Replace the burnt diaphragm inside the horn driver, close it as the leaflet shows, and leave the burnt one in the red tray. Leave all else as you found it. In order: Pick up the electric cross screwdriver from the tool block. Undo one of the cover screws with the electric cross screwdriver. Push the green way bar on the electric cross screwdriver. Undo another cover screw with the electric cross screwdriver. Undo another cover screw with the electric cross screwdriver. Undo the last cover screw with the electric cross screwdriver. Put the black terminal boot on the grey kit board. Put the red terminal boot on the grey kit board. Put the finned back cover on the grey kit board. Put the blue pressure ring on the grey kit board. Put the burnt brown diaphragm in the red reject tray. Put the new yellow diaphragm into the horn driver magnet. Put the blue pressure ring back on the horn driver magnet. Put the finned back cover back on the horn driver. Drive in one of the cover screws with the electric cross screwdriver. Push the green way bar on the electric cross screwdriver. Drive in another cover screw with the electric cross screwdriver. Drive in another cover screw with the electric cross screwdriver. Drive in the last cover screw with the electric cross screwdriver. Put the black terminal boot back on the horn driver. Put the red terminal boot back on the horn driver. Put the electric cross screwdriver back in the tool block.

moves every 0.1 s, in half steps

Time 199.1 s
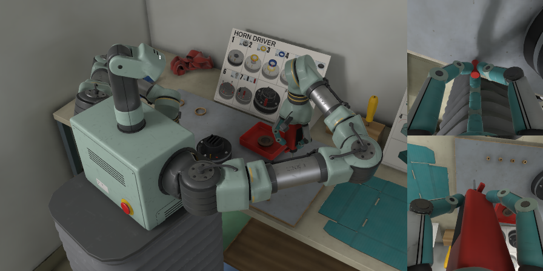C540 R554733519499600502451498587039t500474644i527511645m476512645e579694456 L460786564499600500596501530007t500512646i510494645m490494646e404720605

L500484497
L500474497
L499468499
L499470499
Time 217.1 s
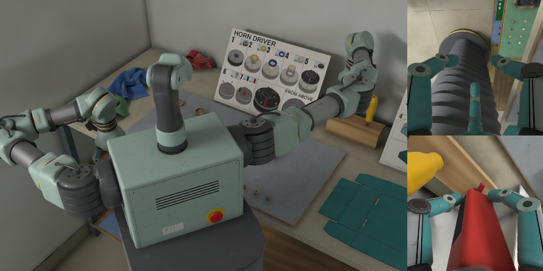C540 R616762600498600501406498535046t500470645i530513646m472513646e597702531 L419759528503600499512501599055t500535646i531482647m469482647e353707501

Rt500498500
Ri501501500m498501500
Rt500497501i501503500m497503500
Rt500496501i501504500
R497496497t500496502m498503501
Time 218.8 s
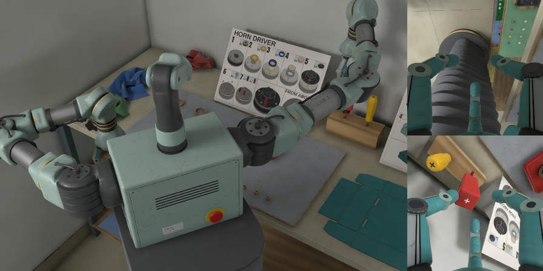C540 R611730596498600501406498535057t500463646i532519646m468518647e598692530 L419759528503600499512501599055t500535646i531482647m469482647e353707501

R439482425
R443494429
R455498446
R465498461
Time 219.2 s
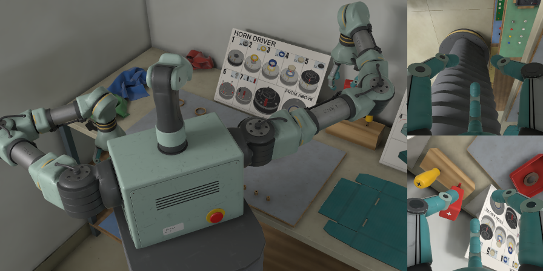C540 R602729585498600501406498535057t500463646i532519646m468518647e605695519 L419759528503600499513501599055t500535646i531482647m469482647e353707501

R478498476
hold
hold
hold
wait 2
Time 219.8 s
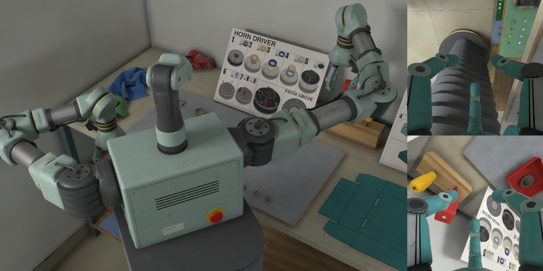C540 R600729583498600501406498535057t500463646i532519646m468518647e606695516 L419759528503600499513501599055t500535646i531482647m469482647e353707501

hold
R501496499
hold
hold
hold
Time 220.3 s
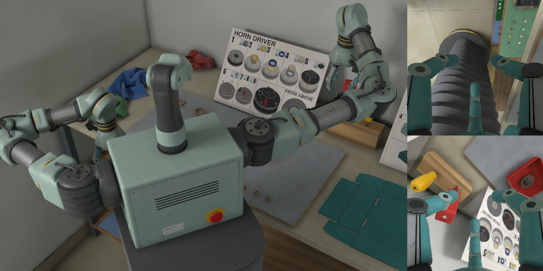C540 R601729583498600501406498535057t500463646i532519646m468518647e606695517 L419759528503600499513501599055t500535646i531482647m469482647e353707501

hold
hold
hold
hold
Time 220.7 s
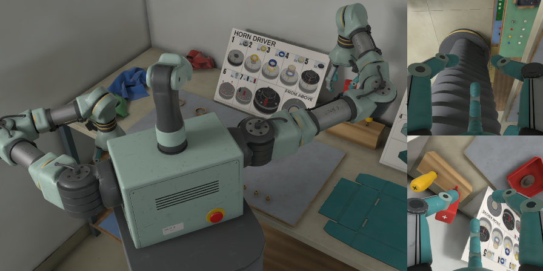C540 R601729583498600501406498535057t500463646i532519646m468518647e606695517 L419759528503600499513501599055t500535646i531482647m469482647e353707501

hold
hold
hold
hold
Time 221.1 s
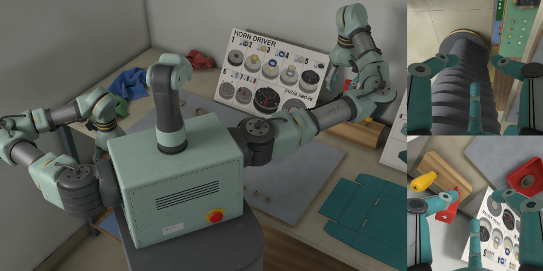C540 R601729583498600501406498535057t500463646i532519646m468518647e606695517 L419759528503600499513501599055t500535646i531482647m469482647e353707501

done
